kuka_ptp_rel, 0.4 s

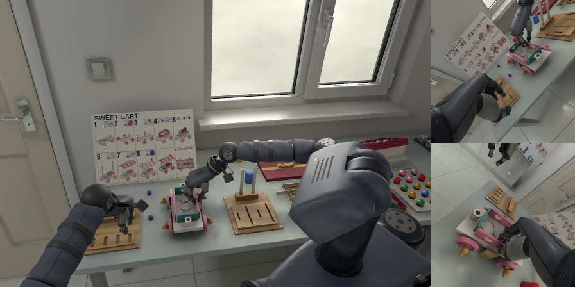R joints 92 24 -101 76 108 -43 -25, 619 -5 89, 5 3 -100, 36 93 5, 0, tips 15 38 124, 24 53 126, 7 54 125, -10 43 55, -22 42 51. L joints 82 66 -73 108 86 -63 7, 541 260 162, 1 0 -100, -82 57 0, 11, tips 15 -28 124, 16 -66 125, 6 -43 74, -10 -41 66, -21 -39 60. Torso joints 576. Base. Camera -158 381 868, 73 -43 -53, -50 -87 2

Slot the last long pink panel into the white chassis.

R: GRIP(6.7)
R: SET_thumb({thumb_x -1.9, thumb_y -14.2, thumb_z 3.4})
R: SET_index({index_x 1.7, index_y 9.8, index_z 2.1})
R: SET_middle({middle_x 1.1, middle_y 11.0, middle_z 3.1})
L: GRIP(11.1)
